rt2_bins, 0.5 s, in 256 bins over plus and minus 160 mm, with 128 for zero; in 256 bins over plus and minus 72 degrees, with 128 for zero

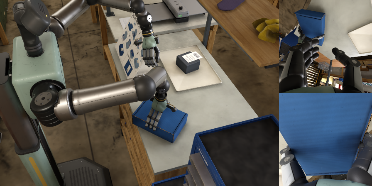R 575 -81 59, -1 1 -100, -76 -65 0, 126, tips 0 -94 132, 23 93 134, 0 91 136, -23 95 133. L 609 117 277, 11 -44 -89, 73 64 -22, 36, tips 0 28 145, 23 -26 147, 0 -26 146, -23 -26 147. Base. Camera 204 -969 1225, 20 67 -72, 96 -29 -1

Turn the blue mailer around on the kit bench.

0 148 122 128 128 128 192 0 128 128 128 128 128 128 128 128 128 128 128 128 122 133 132 123 139 165 183 128 128 128 128 128 128 128 128 128 128 128 128 128 128 128
